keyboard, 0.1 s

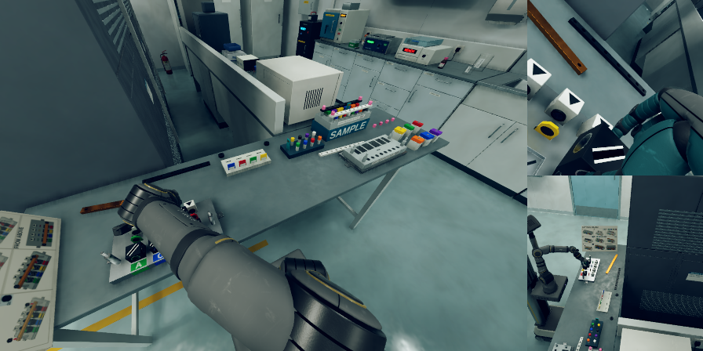R -249 448 279, 2 100 1, -30 -1 95, 22, tips 13 15 104, 13 62 105, 5 38 53. Base. Camera 584, 0 72 70, 100 0 0

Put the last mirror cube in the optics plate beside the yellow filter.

> a5 f16 s4 q2 x15
